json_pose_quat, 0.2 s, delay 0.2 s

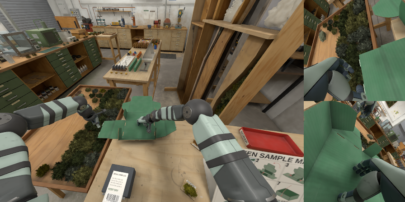R 553 67 14, 1 -1 -100, 49 87 0, 64, tips 13 3 105, 17 80 105, 3 79 105, -11 81 102. L 531 364 64, -28 -21 -94, -77 -53 35, 22, tips 13 -16 90, 13 -63 91, 5 -37 63, -8 -34 56. Base. Head 0 43. Camera 134 3 665, 73 0 -68, 0 -100 0
{"right": {"position": [0.553, 0.067, 0.014], "rotation": [0.006, 0.253, 0.967, -0.002], "gripper": 0.064, "thumb": [0.013, 0.003, 0.105], "index": [0.017, 0.080, 0.105], "middle": [0.003, 0.079, 0.105], "ring": [-0.011, 0.081, 0.102]}, "left": {"position": [0.531, 0.364, 0.064], "rotation": [0.161, 0.871, -0.458, -0.073], "gripper": 0.022, "thumb": [0.013, -0.016, 0.090], "index": [0.013, -0.063, 0.091], "middle": [0.005, -0.037, 0.063], "ring": [-0.008, -0.034, 0.056]}, "base": [0.000, 0.000, 0.000], "head": [0.000, 0.749]}

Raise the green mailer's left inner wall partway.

{"right": {"position": [0.549, 0.062, 0.000], "rotation": [0.003, 0.252, 0.968, -0.002], "gripper": 0.069, "thumb": [0.013, -0.001, 0.104], "middle": [0.004, 0.080, 0.105]}, "left": {"position": [0.519, 0.373, 0.024], "rotation": [0.179, 0.891, -0.408, -0.083], "thumb": [0.014, -0.016, 0.090]}}
